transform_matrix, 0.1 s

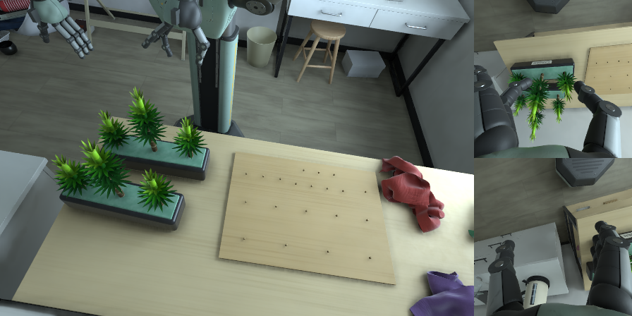R 371 -319 252, 0 0 -100, 0 100 0, 126, tips 0 -75 145, 23 74 147, 0 74 147, -23 74 147. L 376 107 341, 15 -2 -99, 0 100 -2, 69, tips 0 44 145, 23 -101 131, 0 -43 147, -23 -102 129. Base. Camera 941 411 805, -54 -11 -84, -31 95 8
right matrix: -1.000 0.000 0.002 0.371 0.000 1.000 0.001 -0.319 -0.002 0.001 -1.000 0.252; gripper: 0.126; thumb: 0.000 -0.075 0.145; index: 0.023 0.074 0.147; middle: 0.000 0.074 0.147; ring: -0.023 0.074 0.147
left matrix: -0.988 -0.002 0.155 0.376 -0.004 1.000 -0.017 0.107 -0.155 -0.017 -0.988 0.341; gripper: 0.069; thumb: 0.000 0.044 0.145; index: 0.023 -0.101 0.131; middle: 0.000 -0.043 0.147; ring: -0.023 -0.102 0.129
base: 0.000 0.000 0.000

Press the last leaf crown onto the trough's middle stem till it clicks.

done
